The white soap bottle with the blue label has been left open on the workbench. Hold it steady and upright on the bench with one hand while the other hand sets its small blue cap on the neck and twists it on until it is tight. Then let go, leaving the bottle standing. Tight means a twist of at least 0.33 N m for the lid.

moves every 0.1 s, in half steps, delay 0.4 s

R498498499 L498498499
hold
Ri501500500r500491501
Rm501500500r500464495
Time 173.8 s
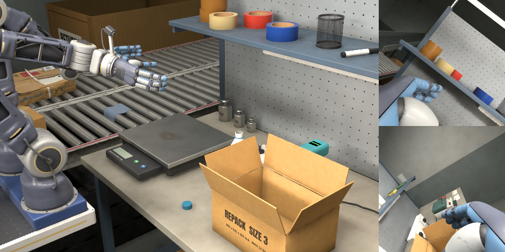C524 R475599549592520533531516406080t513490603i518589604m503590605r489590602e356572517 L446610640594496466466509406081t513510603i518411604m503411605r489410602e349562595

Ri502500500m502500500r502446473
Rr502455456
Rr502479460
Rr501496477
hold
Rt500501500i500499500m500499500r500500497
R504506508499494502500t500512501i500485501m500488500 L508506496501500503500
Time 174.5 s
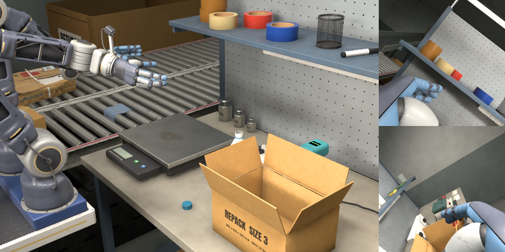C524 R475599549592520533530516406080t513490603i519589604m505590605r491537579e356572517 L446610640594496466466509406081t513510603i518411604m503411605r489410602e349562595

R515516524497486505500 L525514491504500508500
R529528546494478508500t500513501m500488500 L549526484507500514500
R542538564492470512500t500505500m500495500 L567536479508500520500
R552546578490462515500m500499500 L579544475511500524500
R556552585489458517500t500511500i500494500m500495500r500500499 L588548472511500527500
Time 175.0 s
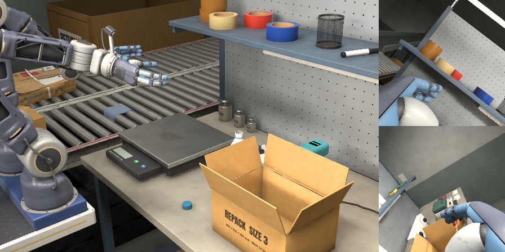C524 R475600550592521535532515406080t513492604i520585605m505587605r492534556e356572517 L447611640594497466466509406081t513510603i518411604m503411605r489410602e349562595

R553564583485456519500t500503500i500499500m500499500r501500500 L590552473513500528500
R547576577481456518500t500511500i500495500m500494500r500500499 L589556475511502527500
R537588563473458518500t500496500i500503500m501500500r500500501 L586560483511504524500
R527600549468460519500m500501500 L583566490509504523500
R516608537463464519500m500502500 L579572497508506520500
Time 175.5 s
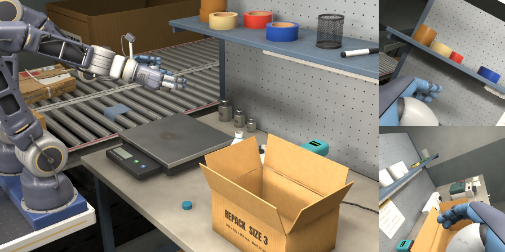C524 R487612569574534557556514419057t513505605i520573605m505576605r491534555e372566525 L466622635592518466464510407081t513510603i518411604m503411605r489410602e361563602

R508614527458466516500i500501500 L573578505506510516500
R499616516457468514500 L568582514504512515500
R493618507455472513500r500500499 L562584519503514514500
R491618503456474512500 L556588525501516510500
R487618501455474511500 L551590532499516509500
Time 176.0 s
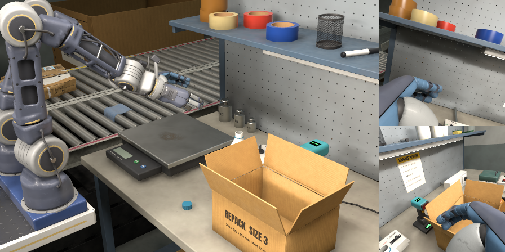C524 R496638586541562567581508442055t513506605i520573605m505574605r492534556e394562541 L490641631585541465458510410081t513510603i518411604m503411605r489410602e383570611

R487618498455474511500 L549590535497516508500
R485618497455474511500 L547592534498516506500
R485610497457478510500 L541586532498516506500
R487594498464480507500e542558593 L537572527499514504500e531580554
R489576498472484506500e530554578 L529556522498510503500e523568542
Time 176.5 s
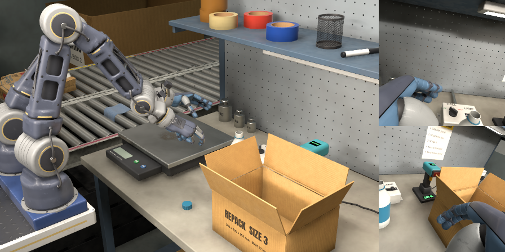C524 R494672587516589542593500464056t513505605i520573605m505574605r492534555e414567560 L507665637574551455445506416081t513510603i518411604m503411605r489410602e403586626

R491558499478488504500 L521544516498508503500
R493540500485492504500 L516530513499506502500
R496526499491494503500 L510518507502504501500
R498514499494496501500 L505508503
R498504499 L500502500500500500500
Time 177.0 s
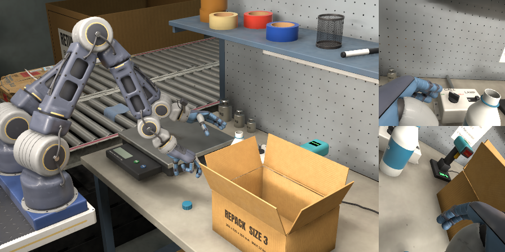C524 R490700586503600509599499485056t513505605i520573605m505574605r492534555e427581583 L518687644564554445434501425081t513510603i518411604m503411605r489410602e412608642

hold
hold
hold
hold
hold
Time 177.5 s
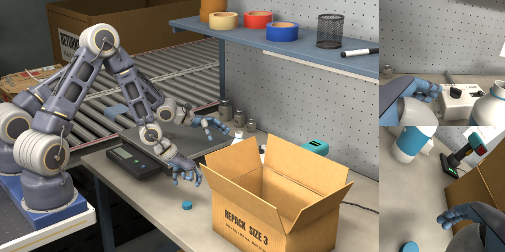C524 R490707586500600500599500490056t513505605i520573605m505574605r492534555e429587590 L520693647562555443432500427081t513510603i518411604m503411605r489410602e414615646

R497496498 L498494496
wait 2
R498500499 L499500497
R498510496 L508508488
R499524494 L519520479
R501538491500502500500 L530530469
R501546491 L536536464
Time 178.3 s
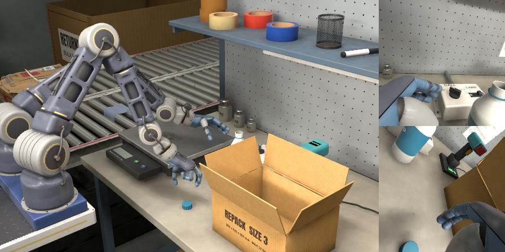C524 R489707586500600500599500490056t513505605i520573605m505574605r492534555e429587590 L520692646562555443432500427081t513510603i518411604m503411605r489410602e414614646

R499548490 L541534460
R498546492500500500500 L542530458500500500500
R499540494 L537522462
R499534497 L531514468
R498526499 L524508475
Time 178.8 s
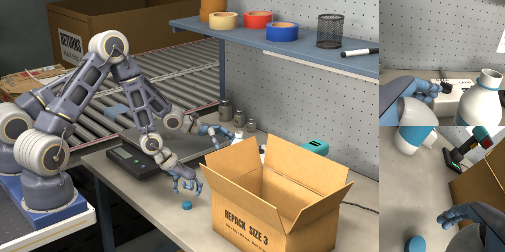C524 R490716584500600500599500489056t513505605i520573605m505574605r492534555e435593592 L528700639561554443432500427081t513510603i518411604m503411605r489410602e420620642

R498518499 L518506481
R498510499 L509502489
R498506499 L506500492
hold
hold
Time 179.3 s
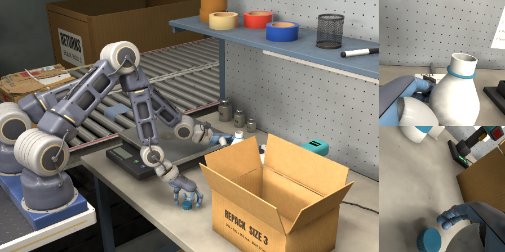C524 R490726583500600500599500489056t513505605i520573605m505574605r492534555e442601594 L537705631561555443432500427081t513510603i518411604m503411605r489410602e427629635

hold
hold
hold
L496498502
hold
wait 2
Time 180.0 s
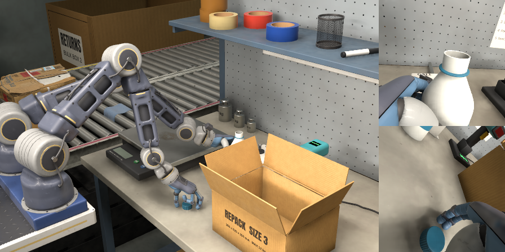C524 R490728583500600500599500489056t513505605i520573605m505574605r492534555e444603595 L538705629561555443432500427081t513510603i518411604m503411605r489410602e428630633

Rt500511500i500488500m500488500 Lt500489501i500511501m500512500r500512500
Li500512501
Rt500511500i500489500m500488500 Lt500487501i500513501m500512500r500511500
Rt500510500i500494500 Lt500489500i500511500m500512500r500511500
Rt500503500i500494500m500494500 Lt500498500i500500499m500501500r500506500
Rt500504500 Lt500489500i500504500m500502500r500504500
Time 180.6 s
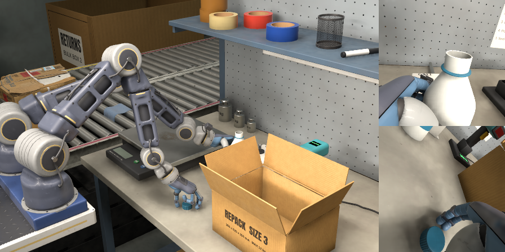C524 R490728583500600500599500489046t513509605i520568606m505569606r492534555e444603595 L538705630561554443432500427076t513505604i518417606m503416605r490416602e428630634

Rt501508498i499494499m500495499 Lt501477499i500509500m500504499r500502500
Rt502521494i499491497m500492496r500500498 Lt501469497i499515500m500508499r500503500
Rt503528490i498487496m499489495 Lt501472497r500504500
Rr500500497 Lt501471495i499517499m500511499
R498490499t501520494m500491497
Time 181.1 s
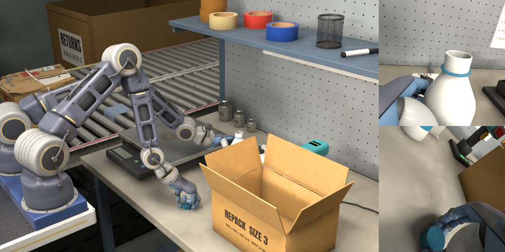C524 R490727583500600500599500489029t512517605i520559606m505558606r492534555e444603595 L538705630561555443432500427060t513497605i518426605m503424605r489426602e428630634

R498474499t501519495i499487497r500500498 Lr501505500
R507452504500496500500r500500498
R518432512500492500500t501518495i499488497r500500498
R532416524500488500500t502516496i498490498m500493498r500500498
R547402534500482500500t502515496i498491498m500494498r500500498
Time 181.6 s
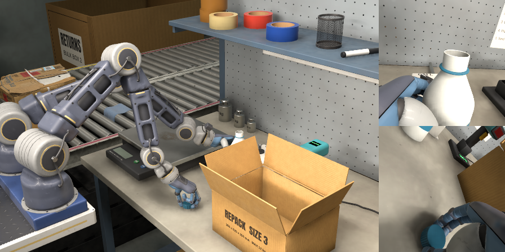C524 R490726583500600500599500489025t513520604i520560605m505557605r492534552e443603595 L538705630561555443432500427056t514494605i517427606m503425605r489426602e428630634

R556394539500476500500t502514497r500501498 Lt499471496m501510499
R559392542500472500500i499491498
R558400546500464500500t501516496i499490497r500501499
R558408550500452500500r500501499
R554422548500446500500t502518495i499489497m500493498
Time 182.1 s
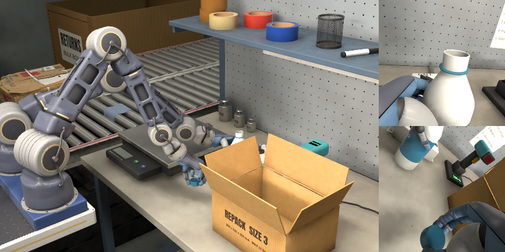C524 R499705589500600500600500501026t513519604i520559606m505557605r492534549e434589587 L538705630561554443432500427056t514495605i517427606m503425605r490427602e428630634

R545438544500446500500t502519495m499492498r500501499
R537454542502444501500t503525492i498486497m499490497
R533466541502442501500t503527491i498485496m499488496e565530416
R532472538503442499500t503526491m500489496
R528478540503442499500t502522493i498487496m500491496
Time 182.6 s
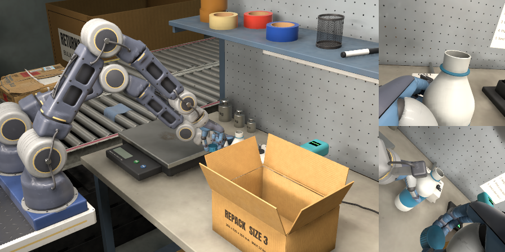C524 R514681602500600499591501541026t513519604i520559605m506557605r492535547e436579567 L538705630561555443432500427056t513495605i517428606m503425605r490427602e428630634

R528480538503442499500t502519495i498489497m500493497
R527482539502442501500t501512497i498492498m500496498
R529486539502442501500t501509498i499493498m500497499
R530490542500442500500t501508498i499494498m500498499
R531494540501446498500t502511498i499493498m500497499
